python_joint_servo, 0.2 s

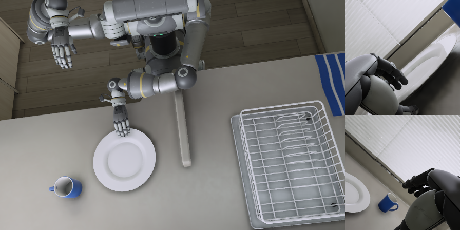R joints 153 89 -45 135 -85 95 -134, 474 -315 302, 47 0 -88, 88 0 47, 81, tips 13 -10 103, 18 89 104, 3 90 105, -11 90 102, -24 88 86. L joints 127 -12 -100 90 19 -102 104, 691 -209 25, 61 3 -79, -79 -4 -61, 34, tips 13 -17 104, 18 -63 105, 3 -64 105, -10 -64 102, -23 -65 92. Torso joints 109. Camera 1066 79 1146, -35 -5 -94, 10 99 -9
right.servo_j([2.662, 1.552, -0.782, 2.359, -1.489, 1.666, -2.338])
right.gripper.move(0.081)
right.move_thumb(0.013, -0.010, 0.103)
right.move_index(0.018, 0.089, 0.104)
right.move_middle(0.003, 0.090, 0.105)
right.move_ring(-0.011, 0.090, 0.102)
right.move_little(-0.024, 0.088, 0.086)
left.servo_j([2.210, -0.211, -1.738, 1.574, 0.326, -1.775, 1.813])
left.gripper.move(0.034)
left.move_thumb(0.013, -0.017, 0.104)
left.move_index(0.018, -0.063, 0.105)
left.move_middle(0.003, -0.064, 0.105)
left.move_ring(-0.010, -0.064, 0.102)
left.move_little(-0.023, -0.065, 0.092)
torso.move(0.109)

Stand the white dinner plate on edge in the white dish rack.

right.servo_j([2.661, 1.546, -0.783, 2.359, -1.494, 1.668, -2.334])
left.servo_j([2.162, -0.199, -1.713, 1.531, 0.276, -1.740, 1.767])
left.gripper.move(0.035)
left.move_thumb(0.013, -0.015, 0.104)
